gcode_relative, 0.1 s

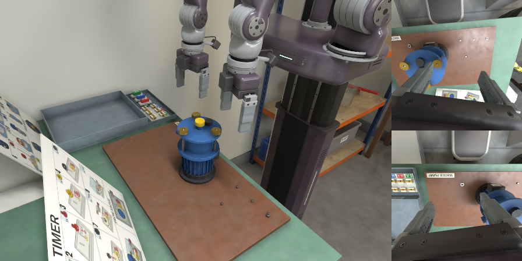R 317 -144 229, 0 0 -100, -19 98 0, 94. L 358 113 273, 1 -1 -100, 25 97 -1, 94. Base. Camera 783 547 639, -48 -67 -57, -83 56 3

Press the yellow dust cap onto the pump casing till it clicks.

T2 G91 G1 X-3.6 Y13.5 Z-1.2
